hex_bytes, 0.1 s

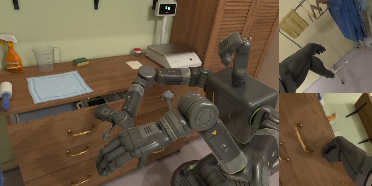R -152 678 903, -22 74 64, -81 -50 31, 0, tips 14 42 124, 22 52 125, 4 49 125, -12 48 121, -27 53 109. L -8 406 360, -32 94 -10, 90 34 28, 92, tips 15 7 124, 21 -100 125, 4 -101 125, -12 -101 122, -28 -100 104. Camera 814, 4 49 87, 100 -9 0

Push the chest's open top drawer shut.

7C48698977C87BE890FFF8008008008008008008008008008008008008008008008027F880A8008008000A4800800800800800800800800800800800800800800800
